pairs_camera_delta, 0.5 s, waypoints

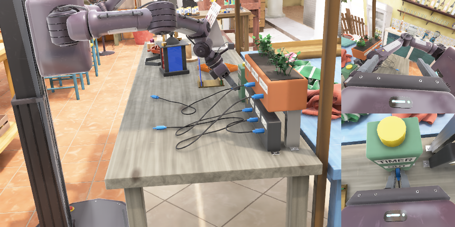R 258 -109 1577, 63 72 28, 1 36 -93, 13. L -32 -479 1549, 16 52 -84, -98 -4 -21, 110. Base. Camera 1342, -8 -93 -36

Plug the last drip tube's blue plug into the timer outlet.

R: position x=+0 y=+0 z=+0 rotation rx=+0.0 ry=-0.5 rz=-0.1 grip=+21 | L: position x=+0 y=+0 z=+0 rotation rx=+0.1 ry=+0.0 rz=+0.0 | base forward=+0 left=+0 turn_left=+0.0
